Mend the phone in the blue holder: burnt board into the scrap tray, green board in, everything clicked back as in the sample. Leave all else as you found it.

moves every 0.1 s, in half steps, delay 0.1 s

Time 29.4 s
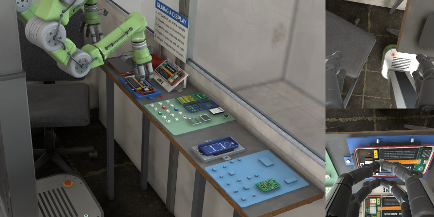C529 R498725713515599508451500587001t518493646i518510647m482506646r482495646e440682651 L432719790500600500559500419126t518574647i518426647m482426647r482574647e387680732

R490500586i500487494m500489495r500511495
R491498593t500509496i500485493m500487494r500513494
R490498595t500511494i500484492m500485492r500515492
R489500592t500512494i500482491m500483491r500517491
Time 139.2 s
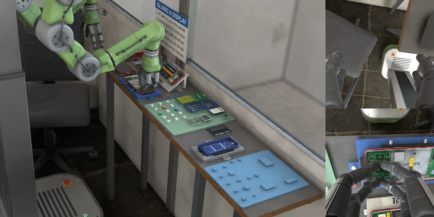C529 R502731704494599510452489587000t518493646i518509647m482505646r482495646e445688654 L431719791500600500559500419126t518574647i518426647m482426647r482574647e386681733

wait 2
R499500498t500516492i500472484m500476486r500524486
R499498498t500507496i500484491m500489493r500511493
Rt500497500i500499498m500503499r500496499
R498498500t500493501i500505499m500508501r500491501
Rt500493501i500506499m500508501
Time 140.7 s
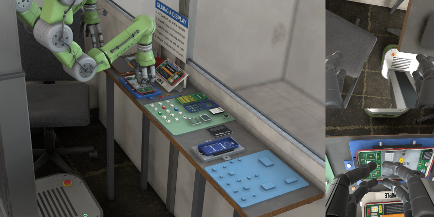C529 R498727708506599509451495587009t518488646i518512646m482512646r482489646e441688653 L431719791500600500559500419126t518574647i518426647m482426647r482574647e386681733

R484502513
hold
R500500500500500500500
hold
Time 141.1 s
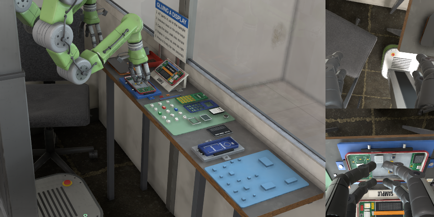C529 R495727711515599509451500587011t518487646i518513647m482513646r482486646e437690651 L431719791500600500559500419126t518574647i518426647m482426647r482574647e386681733

hold
R496506499
R497516497
R499516498500502500500
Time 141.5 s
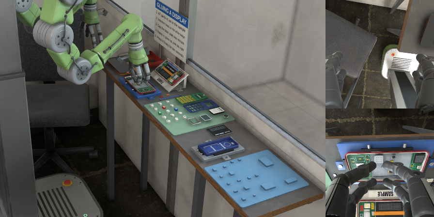C529 R495728711515599509451500587011t518487646i518513647m482513646r482486646e437690651 L431719791500600500559500419126t518574647i518426647m482426647r482574647e386681733

R500510498
R498506500
R498506500
hold
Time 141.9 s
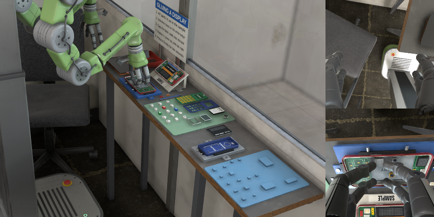C529 R495731711515599508452500588011t518487646i518513647m482513646r482486646e437691650 L431719791500600500559500419126t518574647i518426647m482426647r482574647e386681733

hold
Rt500502500i500498500m500498500r500502500
Rt500504500i500496500m500495500r500505500
Rt500504500
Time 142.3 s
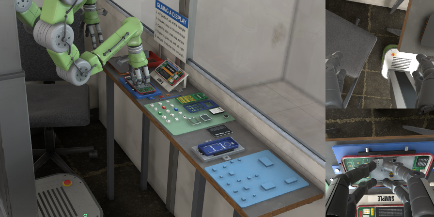C529 R494731712515599508452500588008t518488646i518512646m482511646r482488647e437691650 L431719791500600500559500419126t518574647i518426647m482426647r482574647e386681733

Rt500504500i500495500m500495500r500505500
Rt500504500i500496500m500495500r500505500
Rt500499500i500496500r500505500
Rt500501500i500499500m500499500r500501500
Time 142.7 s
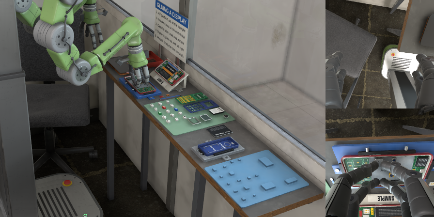C529 R494730712515599508452500588002t518490647i518509647m482507647r482493647e437691650 L431719791500600500559500419126t518574647i518426647m482426647r482574647e386681733

Rt500507497i500490496m500491496r500509496
Rt500513494i500482491m500483490r500517490
Rt500517491i500477487m500478487r500522487
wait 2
R499502496
R499496496
R499492498
R500484500
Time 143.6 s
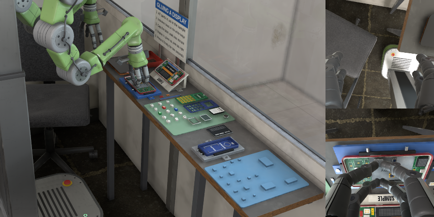C529 R494730711515599508452500588002t518491647i518509647m482505646r482495646e437691650 L431719791500600500559500419126t518574647i518426647m482426647r482574647e386681733

R498482500t500514493i500480490m500482491r500517491
R499488498t500510496i500487494m500489495r500511495
Rt500508497i500489495m500491496r500508496
hold
